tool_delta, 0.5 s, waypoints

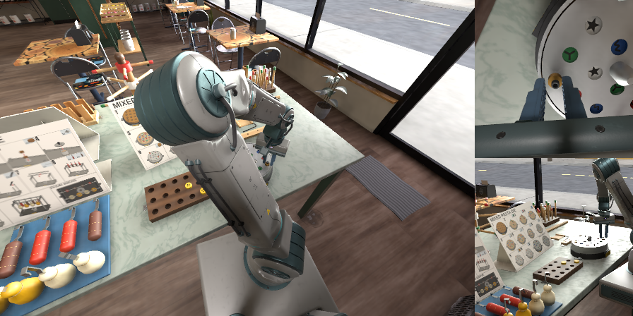R 125 536 425, 0 100 0, -92 0 40, 19. Camera 627, 0 77 64, 100 0 0

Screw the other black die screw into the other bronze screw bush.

R500500500501500425500
